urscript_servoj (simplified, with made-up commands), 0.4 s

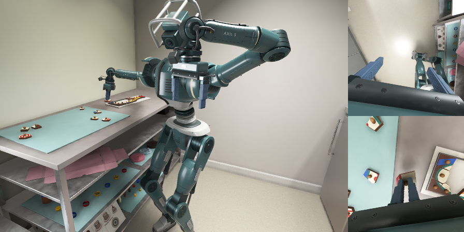R joints 112 131 -101 100 -106 87 16, 154 -672 951, 14 -14 -98, -72 -69 -1, 11. L joints 9 120 11 115 126 -95 27, 318 375 1179, 0 0 -100, 0 -100 0, 110. Torso joints 415. Base. Camera 755 809 1335, -62 -71 -32, -76 65 3
right: servoj([1.9538, 2.2850, -1.7624, 1.7507, -1.8486, 1.5166, 0.2770])
right: rq_move(229)
left: servoj([0.1564, 2.0978, 0.1967, 2.0006, 2.1976, -1.6533, 0.4698])
left: rq_move(0)
set_torso([0.415])
set_base([0.000, 0.000, 0.0000])

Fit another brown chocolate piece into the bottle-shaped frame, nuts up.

right: servoj([1.9257, 2.3971, -1.6741, 1.5866, -1.8523, 1.5108, 0.1459])
right: rq_move(233)
left: servoj([0.1565, 2.0972, 0.1958, 2.0017, 2.1963, -1.6523, 0.4703])
